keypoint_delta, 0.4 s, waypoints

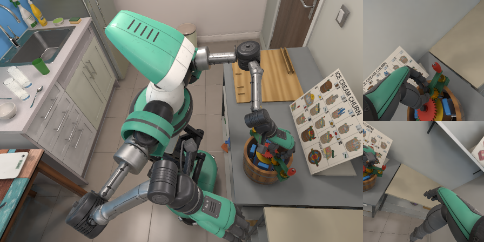R 22 573 126, 0 100 0, 94 0 -33, 96, tips 15 -12 123, 21 106 124, 4 106 125, -13 107 122, -28 104 102. L 283 782 390, 3 100 -1, -98 3 22, 17, tips 14 -31 124, 23 -62 126, 6 -63 125, -10 -43 56, -22 -42 51. Base. Camera 1004, -10 80 60, 99 13 0

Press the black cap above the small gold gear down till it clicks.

R500500500t500500500 L503491499491499504500500502t501500501i500499499m500500500r500503507l500502505 B500500500
